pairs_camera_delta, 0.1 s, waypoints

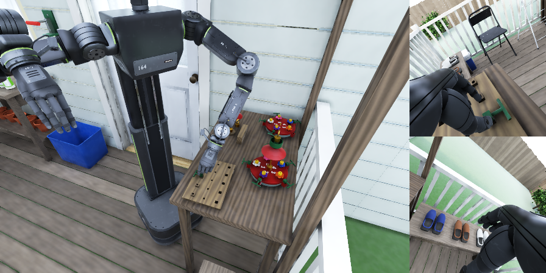R -329 -46 491, 0 78 63, 74 42 -53, 81, tips 13 -10 103, 18 89 104, 3 90 105, -11 90 102, -24 88 86. L -17 151 953, -26 72 65, 34 -56 76, 17, tips 13 -19 105, 13 -60 105, 6 -37 62, -8 -34 55, -18 -33 50. Base. Camera 774, 0 -78 -62

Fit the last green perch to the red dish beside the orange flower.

R: position x=+0 y=+1 z=+0 thumb thumb_x=+0 thumb_y=+0 thumb_z=+0 index index_x=+0 index_y=+0 index_z=+0 ring ring_x=+0 ring_y=+0 ring_z=+0 | L: position x=+1 y=+24 z=+17 rotation rx=+0.2 ry=+0.0 rz=-0.7 grip=-1 thumb thumb_x=+0 thumb_y=+0 thumb_z=+0 index index_x=+0 index_y=+0 index_z=+0 middle middle_x=+0 middle_y=+0 middle_z=-1 ring ring_x=+0 ring_y=+0 ring_z=+0 little little_x=+1 little_y=+0 little_z=-1 | base forward=+0 left=+0 turn_left=+0.0
